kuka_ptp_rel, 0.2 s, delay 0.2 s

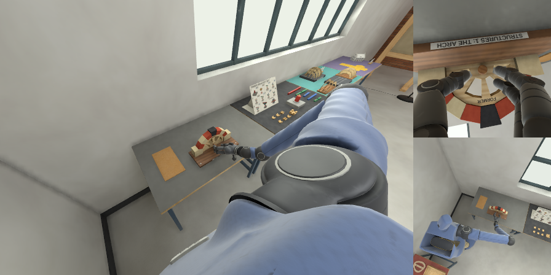R joints 55 84 -122 112 38 -21 -1, 591 -589 52, 86 4 -51, 8 98 21, 51, tips 0 -38 177, 15 36 178, -15 36 178. Torso joints 896. Base. Head -40 45. Camera 115 -63 876, 54 -45 -71, -64 -76 0

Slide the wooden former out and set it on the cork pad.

PTP_REL {A1 -0.10, A2 -1.08, A3 0.44, A4 -1.12, A5 -0.31, A6 -0.53, A7 0.95}
GRIP(38.1)
SET_thumb({thumb_x 0.0, thumb_y 2.3, thumb_z 0.0})
SET_index({index_x 0.0, index_y -2.3, index_z 0.0})
SET_middle({middle_x 0.0, middle_y -1.2, middle_z 0.0})
